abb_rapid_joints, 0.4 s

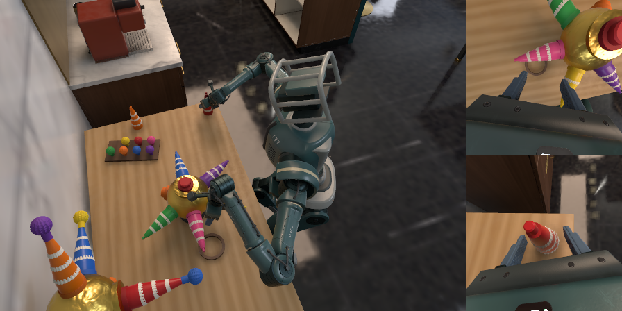R joints 70 66 -86 112 -143 88 -78, 485 -403 65, 41 -50 -77, -77 -64 1, 74. L joints 100 85 -67 130 102 -104 47, 335 337 269, 25 0 -97, 0 -100 0, 66. Torso joints 334. Base. Camera 179 838 1334, 8 -58 -81, -99 -12 -1
T_ROB_R: MoveAbsJ [70.1,65.7,-86.0,112.4,-142.7,87.7,-77.9], vmax, fine, tool0;
T_ROB_R: g_MoveTo 73.6;
T_ROB_L: MoveAbsJ [99.5,84.7,-67.3,130.0,101.5,-103.7,46.6], vmax, fine, tool0;
T_ROB_L: g_MoveTo 66.2;
Set_torso [333.8];
Set_base [0.0,0.0,0.0];

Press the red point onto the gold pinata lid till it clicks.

T_ROB_R: MoveAbsJ [70.0,65.6,-86.0,112.2,-142.7,87.5,-77.9], vmax, fine, tool0;
T_ROB_R: g_MoveTo 39.6;
